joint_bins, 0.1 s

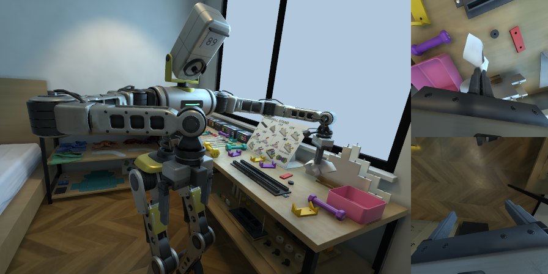R joints 88 61 -86 109 -90 92 -132, 421 -270 183, 0 0 -100, 0 100 0, 110. L joints 80 65 -79 68 -95 90 -139, 481 489 152, 0 0 -100, -62 79 0, 3. Torso joints 411. Base. Camera 740 -550 471, -68 69 -25, 70 71 8

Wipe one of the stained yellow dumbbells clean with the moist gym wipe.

128 128 128 128 128 128 128 255 128 128 128 128 128 128 128 13 128 111 128 124
